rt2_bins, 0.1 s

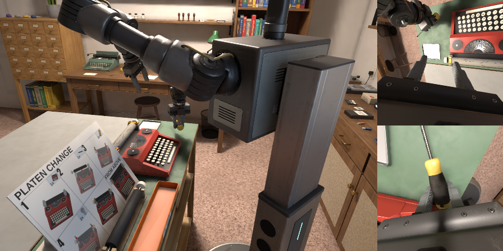R 572 -20 867, -1 2 -100, -30 -95 -2, 33. L 562 186 1138, 18 -38 -91, -38 82 -42, 56. Base. Camera -442 701 1472, 71 -55 -44, -61 -80 2

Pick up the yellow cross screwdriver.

0 128 128 143 141 136 117 255 128 128 128 128 128 128 124 128 128 128
